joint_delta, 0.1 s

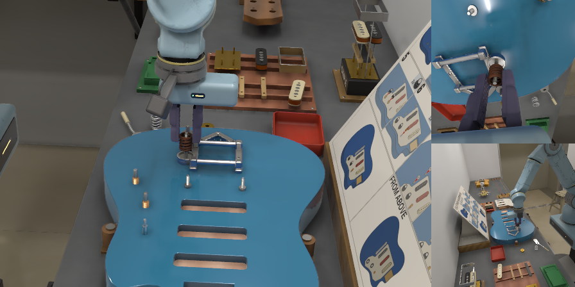R joints 6 27 9 122 -17 37 -91, 474 9 90, 0 1 -100, -100 2 0, 18. Torso joints 525. Base. Camera 525 -871 583, 0 87 -50, 100 2 4

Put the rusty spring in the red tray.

R506472509482494554479492 B500500500
